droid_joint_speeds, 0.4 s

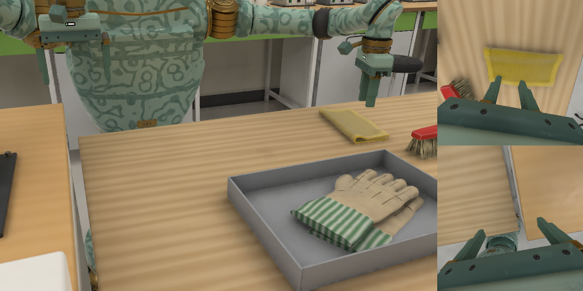R joints 150 48 -104 127 154 -106 109, 422 -181 186, 0 0 -100, 0 -100 0, 110. L joints 89 78 -56 94 134 -130 -46, 512 498 88, -1 0 -100, -95 30 1, 37. Torso joints 130. Camera 1294 -195 412, -85 32 -42, 35 94 1

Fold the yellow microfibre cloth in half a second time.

[0.00, 0.00, 0.00, 0.00, 0.00, 0.00, 0.00, 0.00, 0.12, -0.16, -0.05, -0.18, -0.01, -0.09, 0.41, 0.66, 0.000]
